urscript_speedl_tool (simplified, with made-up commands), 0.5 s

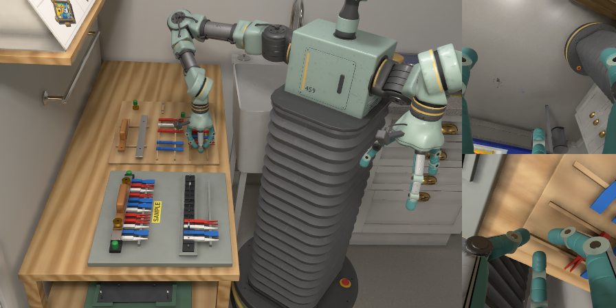R -43 947 1401, 4 100 -1, -7 1 100, 25, tips 0 -21 147, 17 10 147, -17 11 146. L 390 558 756, 0 100 0, -81 0 59, 142, tips 0 82 147, 71 -41 147, -71 -41 147. Base. Camera 1818, 4 57 82, 100 -7 0

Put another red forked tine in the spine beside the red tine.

right: speedl(in_tool([-0.006, 0.144, 0.032, -0.01, 0.06, -0.01]), a=5)
right: rq_move(211)
right: set_thumb([0.000, 0.000, 0.000])
right: set_index([0.000, 0.000, 0.000])
right: set_middle([0.000, 0.000, 0.000])
left: speedl(in_tool([0.000, 0.001, 0.000, 0.00, 0.00, 0.00]), a=5)
left: rq_move(0)
left: set_thumb([0.000, 0.000, 0.000])
left: set_index([0.000, 0.000, 0.000])
left: set_middle([0.000, 0.000, 0.000])
set_base([0.000, 0.000, 0.000])
